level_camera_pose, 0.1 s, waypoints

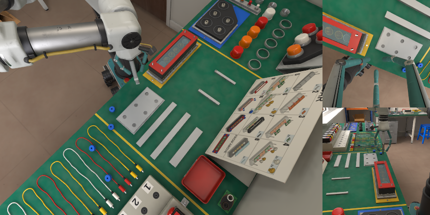R -106 602 372, 1 100 0, -73 1 -69, 43, tips 0 -28 199, 24 14 199, -24 14 199. Base. Camera 1483, -1 93 36, 100 1 0
R473650343501600500427501431043t500500500i500500500m500500500 B500500500

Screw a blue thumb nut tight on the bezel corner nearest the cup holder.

R457652326500600500471500404027t500510499i488494499m510494499
